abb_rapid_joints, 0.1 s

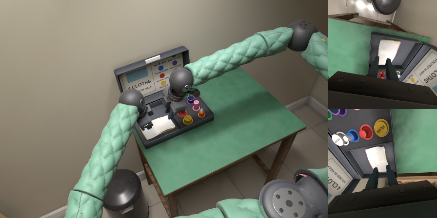R joints 102 -4 -93 94 89 -73 1, 613 390 130, 17 24 -95, -97 -12 -20, 23. L joints 98 89 -89 124 97 -80 -49, 597 489 125, 23 -20 -95, 97 12 21, 20. Torso joints 465. Camera -104 559 959, 66 -14 -73, -30 -95 -9
T_ROB_R: MoveAbsJ [101.8,-4.1,-92.5,93.8,89.0,-72.9,1.0], vmax, fine, tool0;
T_ROB_R: g_MoveTo 22.7;
T_ROB_L: MoveAbsJ [98.0,88.9,-88.8,124.2,96.5,-79.6,-48.9], vmax, fine, tool0;
T_ROB_L: g_MoveTo 19.8;
Set_torso [465.3];

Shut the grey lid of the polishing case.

T_ROB_R: MoveAbsJ [103.1,-4.3,-91.5,92.1,90.7,-75.3,-0.5], vmax, fine, tool0;
T_ROB_L: MoveAbsJ [98.0,90.0,-88.3,123.7,97.1,-80.2,-50.3], vmax, fine, tool0;
